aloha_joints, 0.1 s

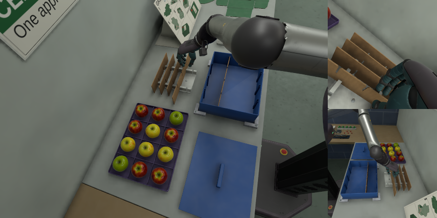R joints -9 79 -57 84 -62 -54 85, 628 -207 115, 0 0 -100, 100 3 0, 16, tips 15 31 125, 21 62 125, 4 62 125, -12 62 122, -28 65 109. Torso joints 868. Base. Camera 451 376 770, 27 -42 -87, -94 -33 -13
[-0.154, 1.378, -1.002, 1.472, -1.087, -0.948, 1.489, 0.17, 0.015, 0.031, 0.125, 0.021, 0.062, 0.125, 0.004, 0.062, 0.125, -0.012, 0.062, 0.122, -0.028, 0.065, 0.109, 0.868, 0.000, 0.000, 0.000]

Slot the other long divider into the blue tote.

[-0.140, 1.427, -0.989, 1.373, -1.095, -0.884, 1.570, 0.17, 0.015, 0.030, 0.125, 0.021, 0.063, 0.126, 0.004, 0.062, 0.125, -0.012, 0.062, 0.122, -0.027, 0.065, 0.109, 0.868, 0.000, 0.000, 0.000]
